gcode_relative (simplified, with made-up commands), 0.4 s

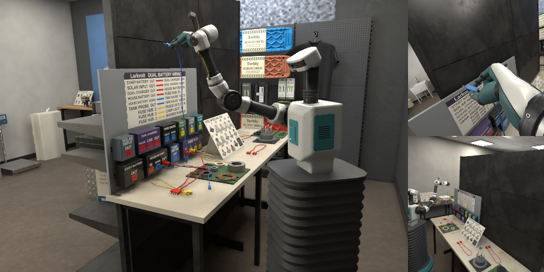R 590 -301 1577, 84 -33 -42, -16 -91 38, 3, tips 16 34 124, 16 58 125, 7 45 62, -10 43 55, -22 42 51. Base. Camera 681 1221 1453, -15 -96 -21, -99 16 -2

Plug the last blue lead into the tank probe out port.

G91 G1 X-0.5 Y-1.2 Z0.0 A0.0 B0.0 C0.0 S0.0
M100 (base) 49.4 36.6 -3.1
